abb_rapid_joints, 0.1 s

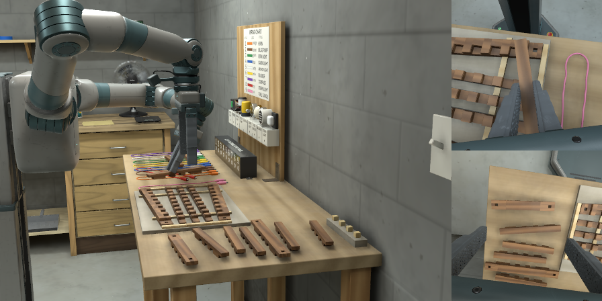R joints -12 120 18 123 -63 77 -142, 429 -423 264, 0 0 -100, 0 100 0, 128. L joints 84 43 -90 109 -65 91 -96, 448 169 94, -48 -15 -87, -31 95 0, 21. Torso joints 713. Base. Camera 237 -1828 550, 20 96 -19, 98 -21 -1
T_ROB_R: MoveAbsJ [-11.6,120.4,17.7,123.3,-62.6,77.5,-142.0], vmax, fine, tool0;
T_ROB_R: g_MoveTo 128.0;
T_ROB_L: MoveAbsJ [84.4,42.6,-90.0,109.4,-65.4,90.8,-95.5], vmax, fine, tool0;
T_ROB_L: g_MoveTo 20.7;
Set_torso [712.8];
Set_base [0.0,0.0,0.0];

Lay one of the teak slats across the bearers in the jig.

T_ROB_R: MoveAbsJ [-11.4,120.3,17.7,123.2,-62.4,77.6,-142.0], vmax, fine, tool0;
T_ROB_L: MoveAbsJ [84.3,31.4,-90.8,105.0,-65.8,91.6,-98.0], vmax, fine, tool0;
T_ROB_L: g_MoveTo 0.2;
Set_torso [711.4];
Set_base [0.0,0.1,0.0];
